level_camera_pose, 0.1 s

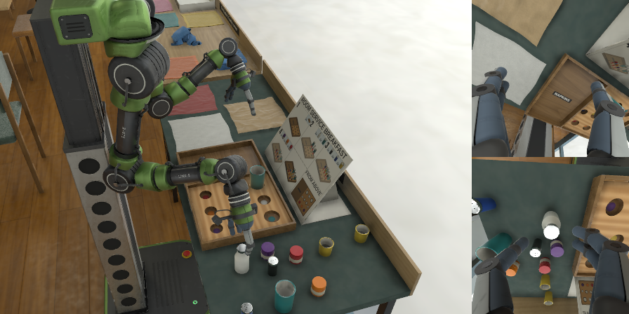R 11 995 829, 0 100 0, -40 0 92, 68, tips 0 -43 145, 12 42 146, -12 42 146. L 13 942 1492, 0 100 0, 68 0 -73, 126, tips 0 75 145, 12 -74 147, -12 -74 147. Base. Camera 1135, 0 63 77, 100 1 0
R503749457500600500460500592068t500500500i500500500m500500500 L503736623500600500568500427126t500500500i500500500m500500500 B500500500

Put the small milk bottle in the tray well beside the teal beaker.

R502756457500600499460500592068
